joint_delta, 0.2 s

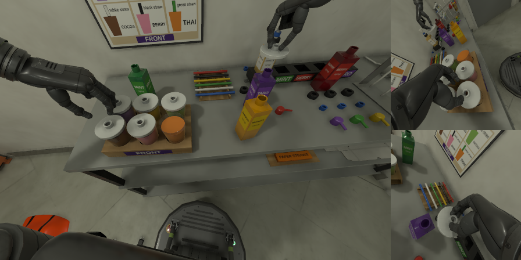R joints 114 30 -74 60 100 -78 -17, 657 -151 230, 0 2 -100, 65 76 2, 16, tips 15 29 124, 25 59 126, 6 61 125, -10 42 57, -22 42 51. L joints 85 92 -44 122 123 -81 -23, 350 314 179, 0 0 -100, -50 87 0, 37, tips 15 -20 124, 24 -73 125, 7 -73 125, -10 -40 66, -22 -39 60. Torso joints 162. Base. Head 10 45. Camera 168 16 427, 54 12 -83, 17 -98 -3

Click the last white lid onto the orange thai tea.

R511502503603485504607485t502518495i498490497m500492496r500500500l500500500 L500499500500499500500499t500500500i500500500r500500500l500500500 B500500500 E500500
